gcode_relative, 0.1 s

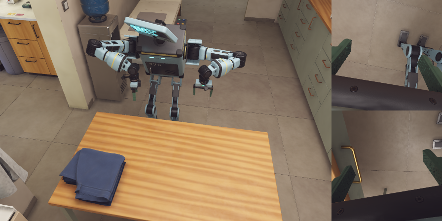R 413 -145 865, 14 0 -99, -98 -17 -14, 110. L 348 345 885, -8 1 -100, -1 -100 -1, 108. Base. Camera 1740 314 2033, -71 -12 -69, -17 99 0

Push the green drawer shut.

M2
